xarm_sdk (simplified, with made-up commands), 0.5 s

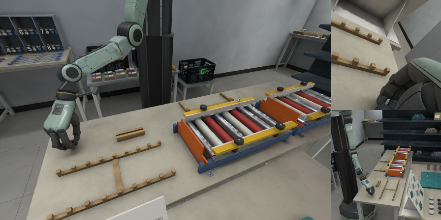R 624 -277 36, 4 -1 -100, 99 -12 4, 22, tips 19 35 148, 31 76 150, 8 76 149, -13 48 73. Base. Camera 1017 83 487, -81 0 -59, -1 100 2
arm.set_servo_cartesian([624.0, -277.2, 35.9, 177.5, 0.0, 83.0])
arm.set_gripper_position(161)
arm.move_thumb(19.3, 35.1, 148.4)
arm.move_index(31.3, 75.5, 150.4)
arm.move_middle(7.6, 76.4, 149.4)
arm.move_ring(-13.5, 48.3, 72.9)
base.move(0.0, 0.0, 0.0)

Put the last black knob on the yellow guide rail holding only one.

arm.set_servo_cartesian([592.9, -180.1, 72.5, 177.5, 0.1, 87.1])
arm.set_gripper_position(53)
arm.move_thumb(20.5, 49.6, 144.8)
arm.move_index(29.6, 67.2, 147.8)
arm.move_middle(7.5, 69.9, 147.0)
arm.move_ring(-13.5, 50.3, 68.0)
base.move(-0.1, 0.0, 0.0)
